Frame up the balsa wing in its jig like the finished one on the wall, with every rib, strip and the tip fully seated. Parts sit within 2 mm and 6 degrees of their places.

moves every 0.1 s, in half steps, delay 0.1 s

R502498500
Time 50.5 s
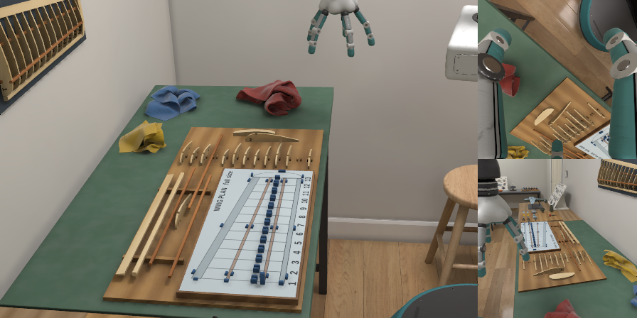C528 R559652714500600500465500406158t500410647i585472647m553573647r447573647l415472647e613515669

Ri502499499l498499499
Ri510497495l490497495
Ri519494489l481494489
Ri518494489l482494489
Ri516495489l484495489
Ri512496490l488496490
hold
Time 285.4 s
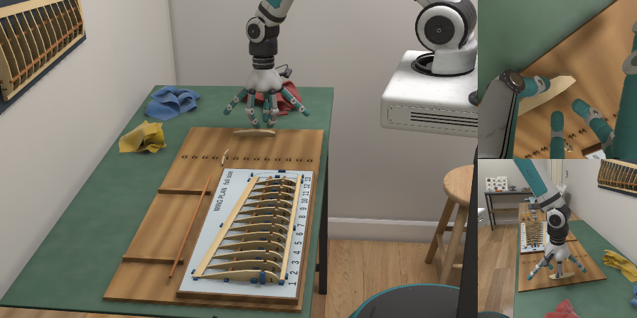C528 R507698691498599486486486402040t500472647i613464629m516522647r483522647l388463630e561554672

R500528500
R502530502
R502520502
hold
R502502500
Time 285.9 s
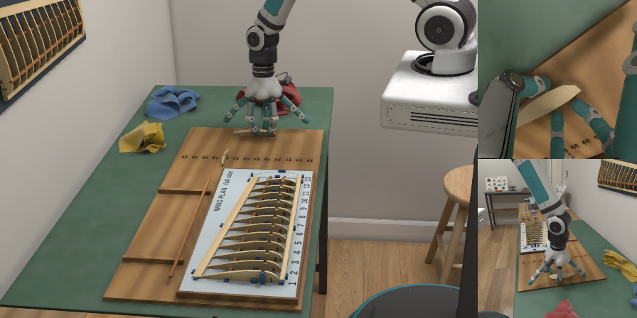C528 R506704691498599486486486402040t500472647i613464629m516522647r483522647l388463629e558558673

hold
hold
Rt500502500m499498500r501498500
Rt500505500m497496500r503496500
Rm497496500
Rt500505500m497496500r503496500
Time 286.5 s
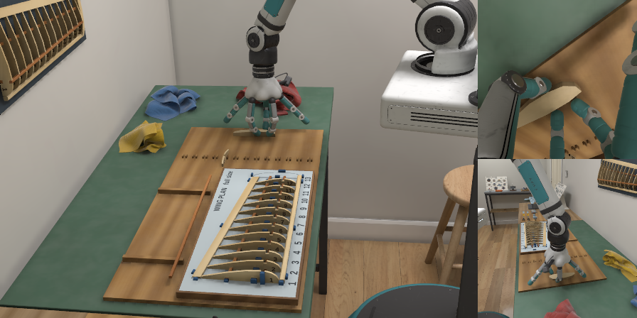C528 R506705691498599486486486402033t500476647i613464629m514520647r485520647l388463629e558558673

Rt500502499m498498499r502498499
Rt500505498i498500502m497496498r503496498l503501503
R502496500t500507497i494502505m496495497r504495497l506502505
R502486500i493502506
R504474500t500505498i494502505l506502505
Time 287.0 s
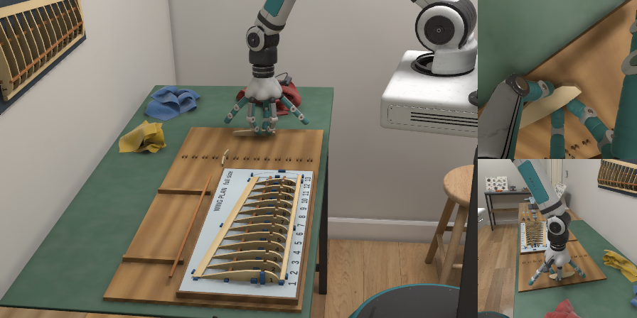C528 R506704691498599486486486402021t500482645i608465634m511515645r489516645l392465633e558557673

R502454500i494502505l506502505
R504438494t500502499i494502505l506502504
R508438464i494502504l506502504
R515452431l506502504
R522472407l507502504
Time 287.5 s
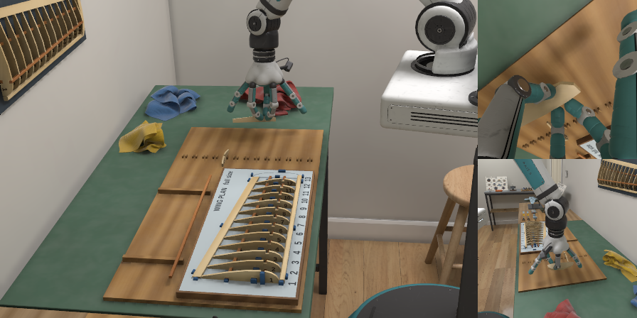C528 R508690684498599487486486402019t500483644i599468640m510514644r490515644l400468639e566548666

R523488397i495501503l507502504
R523496395i494502504r500498500l507502504
R523498395l506502503
R523498395
R523498395i499500500m500498500r501498499
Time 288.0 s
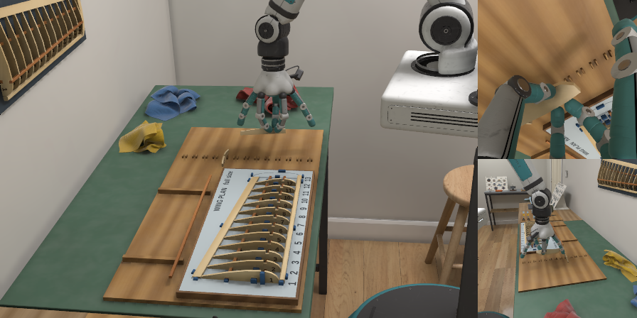C528 R513689655498599487486487402019t500483645i594470644m510514644r490515645l410470644e571543652

R525500395t500503499
R523500395
R523508397i498501501m499499500
R522516407i497501501
R515530437r500498500l499500500
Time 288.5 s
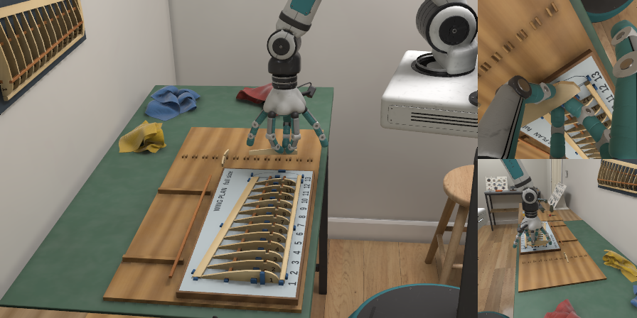C528 R519691628498599487486487402018t500483645i592470644m510514645r490514645l411471645e573542641

R507538472t500502499i499500500l498500499
R502528494t500495502i515495491m502503501r498503502l484495490
Ri516495490
Rm502503502l486495491
Ri512496490r497503502l490497493
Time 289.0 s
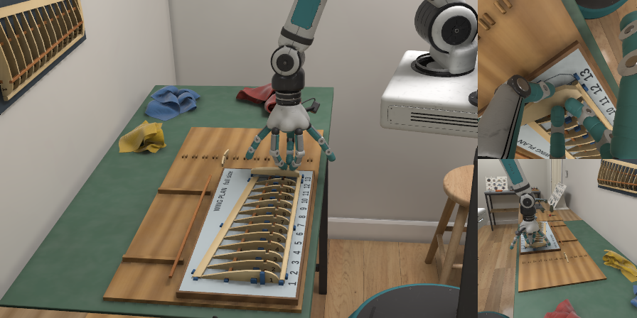C528 R520697624498599486486486402022t500480646i604466636m511516646r490514645l396466636e568544638

Rr497503502l493498494
Rr497503502l494498495
Rr497504503
Rr496504503
hold
Rr496504503
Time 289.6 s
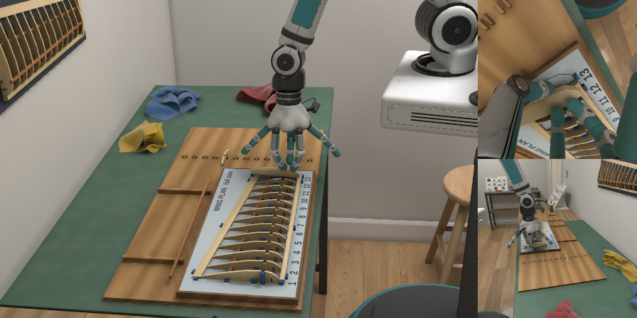C528 R520696624498599486486486402023t500480646i612464629m512516647r489515646l387463629e568544638

R502504506496494500500r496505503
R504510510488486501500
R504518510488488499500
R504524506494494498500m501500500r496506503
R504526502
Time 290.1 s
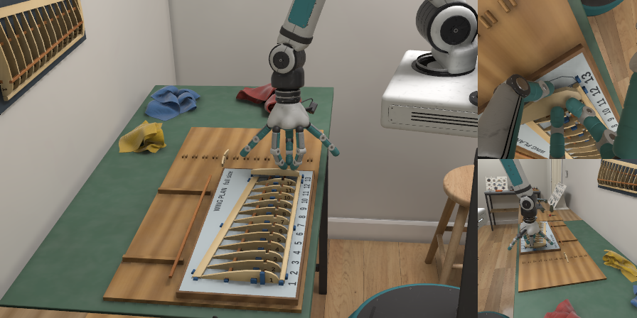C528 R520697625499598479493479403021t500480646i612464629m511514645r489514645l387463629e566545641

hold
Rm501504502r495510506
R504514498m502507504r494512507
Rm502508505r493514508
Rm502510505r493515508
Rm502511505r492517508
R504504496m503512506r492518509
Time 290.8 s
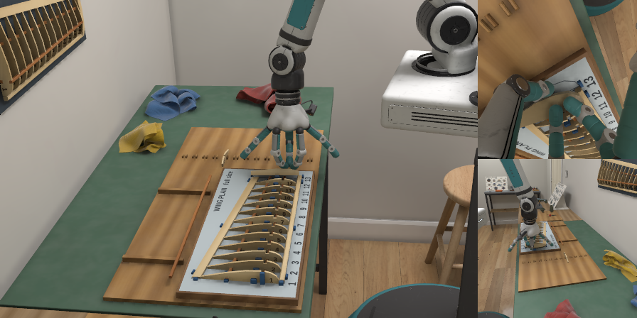C528 R520699626499598479493479403017t500480646i612464629m511511644r490510643l387463629e565546642

R504490496m503512506r491519510
R504474494m504512506r491520509
R504462496m502506502r490517507
R502466502m499497498r501498498
R502482504m498494497r505490496
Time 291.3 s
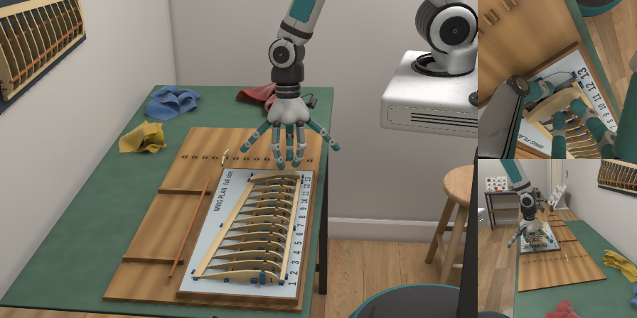C528 R520692625499598479493480402038t500480646i612464629m513522649r482529652l387463629e571542641

Rm499494497r506488495
Rr504491496
R502498500t500499500m500499499r501496497
R497502488504496502500t500496501m502503500r498501499
R493510474510494502500t500493500m504505500r496505500
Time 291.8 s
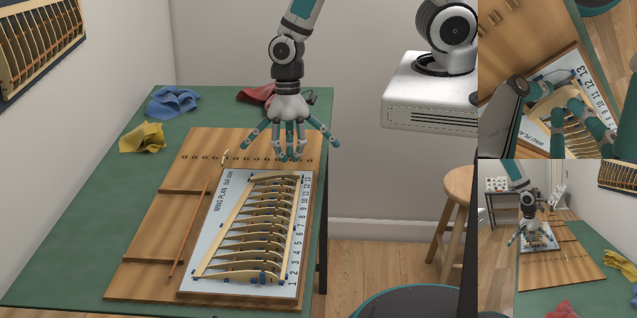C528 R520692625499598480493480402026t500479646i612464629m512517646r488517646l387463629e572542641

R490516466514492501500t500494500m504505500
R492516466514492501500
R495514478508494502500
R500514494504498500500
R502510506
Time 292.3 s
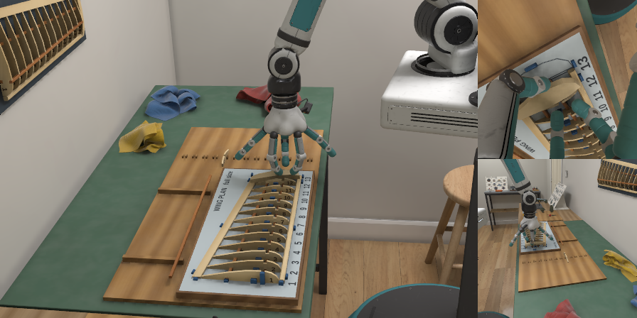C528 R518696618500599490499490401039t500473646i612464629m516522646r484522647l387463629e568545635

R502504510
R503502512
R502502510
R502504508
R502504508
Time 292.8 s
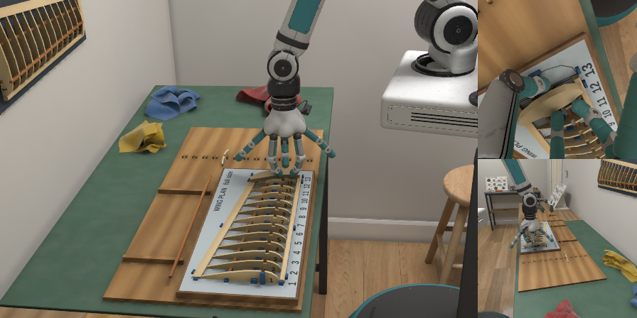C528 R518698620500600490499490401039t500472646i612464629m516522646r484522647l387463629e566546635

R502506506
R502508506
R504508504
hold
Rm499499500
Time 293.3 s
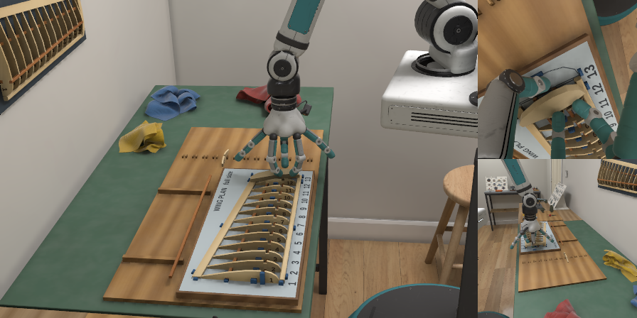C528 R517698621499599489499489401040t500472646i612464629m517523647r485523646l387463629e566546636

Rr499498501
Rr498498501
R504500504
R504488504r498497501
R496472500500500500500
R486456493496498500500r500499500
R459458482494496500500
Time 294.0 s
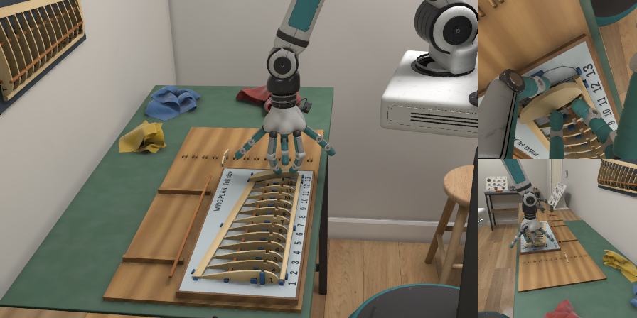C528 R517694621499599489499489401039t500472646i612464629m516522647r482521647l387463629e569544637

R433472471490496498500r501501499
R416492466488496499500
R416504466488496501500r501501500
R435514473490496500500
R459522484492496500500
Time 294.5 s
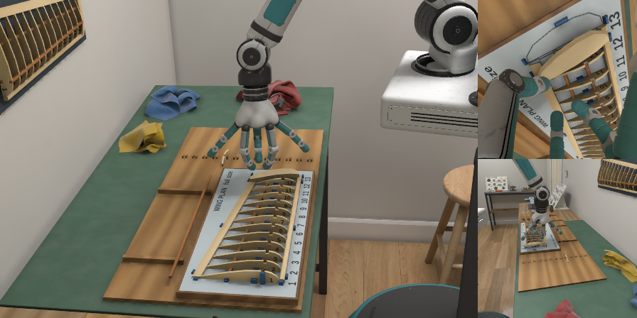C528 R498690612501598480503480402039t500472646i612463629m516522647r484522646l387463629e559550635

R482518493
hold
R502500500
R502498502
hold
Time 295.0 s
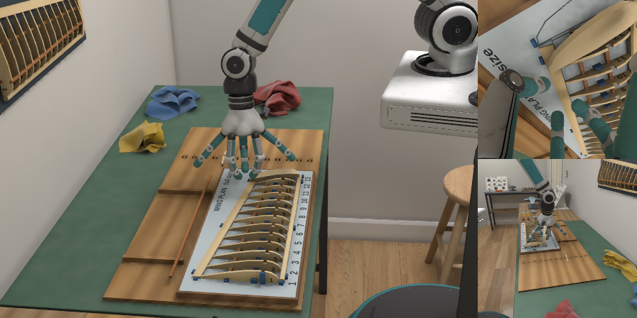C528 R494694610501598478504478403039t500472646i612463629m516522647r484522647l387463629e556553635

hold
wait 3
R504504504498490498500
R506510506496478496500
R504512506496474496500
R506514504496476496500
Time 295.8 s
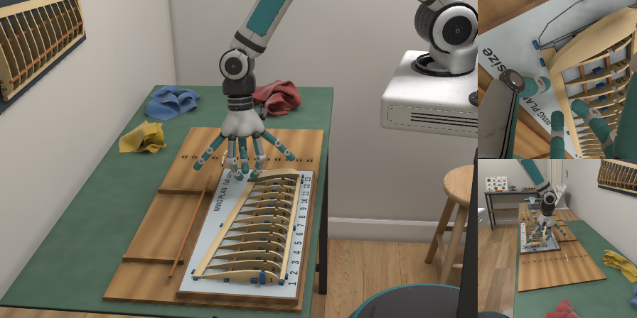C528 R494695611505597476514476404039t500472646i612463629m516522647r484522647l387463629e554555635

R504514502498484498500
R504514502
R510508502
R516502503
R522498505
